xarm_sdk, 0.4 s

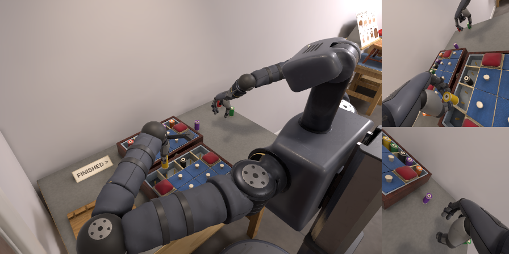R 532 -188 103, 0 0 -100, 99 13 0, 38, tips 15 20 125, 24 73 126, 6 73 125, -10 40 66, -22 39 60. L 427 223 144, 1 0 -100, -79 61 -1, 18, tips 15 -30 125, 24 -63 126, 6 -63 125, -10 -43 56, -22 -42 51. Base. Camera -129 578 776, 60 -52 -60, -65 -76 0
right.set_servo_cartesian([531.8, -187.6, 102.9, -179.8, -0.1, 97.7])
right.set_gripper_position(340)
right.move_thumb(15.2, 20.0, 124.6)
right.move_index(24.0, 73.3, 125.7)
right.move_middle(6.3, 73.3, 125.3)
right.move_ring(-10.1, 40.0, 66.1)
right.move_little(-21.6, 38.9, 59.9)
left.set_servo_cartesian([426.8, 223.4, 143.6, -179.4, 0.3, -127.7])
left.set_gripper_position(162)
left.move_thumb(15.1, -29.7, 124.6)
left.move_index(24.1, -63.1, 125.7)
left.move_middle(6.1, -62.8, 125.0)
left.move_ring(-10.0, -42.9, 55.8)
left.move_little(-22.2, -42.2, 51.1)
base.move(0.0, 0.0, 0.0)

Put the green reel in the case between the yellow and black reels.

right.set_servo_cartesian([562.7, -278.6, 95.9, -179.8, -0.3, 93.5])
right.move_thumb(15.3, 19.3, 124.6)
right.move_index(23.9, 73.4, 125.7)
right.move_middle(6.3, 73.6, 125.3)
right.move_ring(-10.2, 39.9, 66.0)
right.move_little(-21.4, 38.9, 60.0)
left.set_servo_cartesian([425.2, 221.4, 139.5, -179.4, 0.0, -128.3])
left.set_gripper_position(24)
left.move_thumb(16.9, -38.0, 122.5)
left.move_index(22.9, -56.1, 123.7)
left.move_middle(6.0, -61.4, 124.4)
left.move_ring(-10.3, -42.8, 55.6)
left.move_little(-21.3, -41.5, 52.0)
